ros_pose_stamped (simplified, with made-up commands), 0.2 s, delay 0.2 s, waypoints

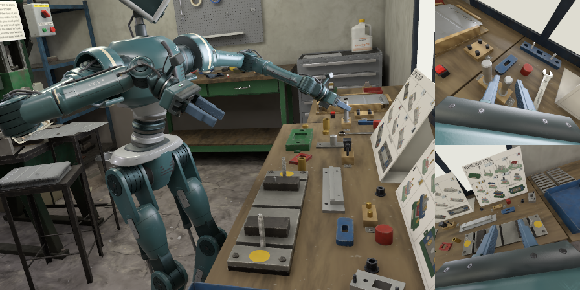R 496 -240 294, 79 24 -56, 27 -96 -3, 44. L 484 670 94, 55 61 -58, 74 -67 0, 34. Base. Camera 1034 -907 502, -60 74 -31, 79 60 -12
right_pose: {position: {x: 0.4956, y: -0.2396, z: 0.2942}, orientation: {x: -0.875, y: -0.116, z: -0.463, w: 0.077}}
right_gripper: {position: 0.0436}
left_pose: {position: {x: 0.4843, y: 0.6700, z: 0.0941}, orientation: {x: -0.812, y: -0.359, z: -0.420, w: 0.187}}
left_gripper: {position: 0.0335}
base: {forward: 0.0000, left: 0.0000, turn_left: 0.000}

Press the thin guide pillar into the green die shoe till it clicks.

right_pose: {position: {x: 0.4955, y: -0.2394, z: 0.2941}, orientation: {x: -0.875, y: -0.113, z: -0.465, w: 0.076}}
left_pose: {position: {x: 0.4894, y: 0.6763, z: 0.0841}, orientation: {x: -0.814, y: -0.357, z: -0.421, w: 0.183}}
